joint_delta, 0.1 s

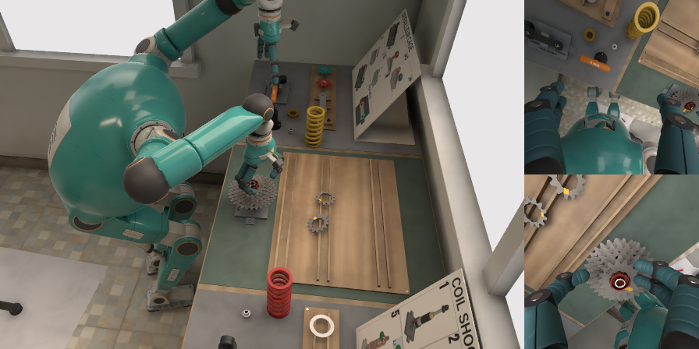R joints 86 132 -30 128 -53 90 7, 345 -369 101, 4 -2 -100, -88 -47 -2, 59, tips 0 -39 137, 12 38 138, -12 38 138. L joints 157 33 -66 71 -62 115 -8, 438 -53 251, 0 0 -100, 0 -100 0, 126, tips 0 75 145, 12 -74 147, -12 -74 147. Torso joints 258. Base. Camera 162 -1197 958, 16 70 -70, 98 -22 0

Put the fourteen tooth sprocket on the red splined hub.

R513479447468417459345500t500500500i500500500m500500500
